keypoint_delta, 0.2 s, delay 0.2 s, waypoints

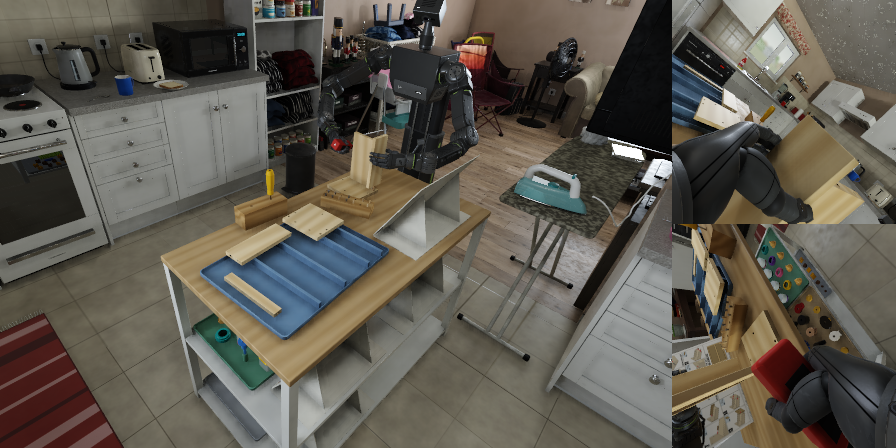R 101 727 1680, 77 -9 -63, -23 88 -41, 7, tips 18 24 101, 14 49 100, 4 38 96, -12 42 98, -26 54 92. L 222 639 1448, -71 5 70, 70 3 71, 73, tips 13 2 104, 18 -83 105, 3 -84 105, -11 -84 102, -23 -78 91. Base. Camera 1646, 4 57 82, 100 -7 0

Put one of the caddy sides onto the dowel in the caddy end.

R499505497495509493499498500t499530489i503484493m501492495r503490495l504494499 L498503503494502491513505513t503448488i499532499m500515500r501509500l500500500 B500500500
